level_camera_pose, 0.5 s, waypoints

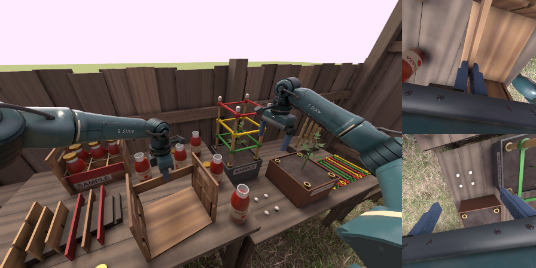R 291 300 468, 0 100 -1, -34 1 94, 110. L -138 408 375, 0 100 0, 48 0 -88, 7. Base. Camera 563, 0 50 87, 100 0 0
R573575367500600499466501594110 L465602344500600500548500412007 B500500500

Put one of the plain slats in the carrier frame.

L465614343499600500548500412000
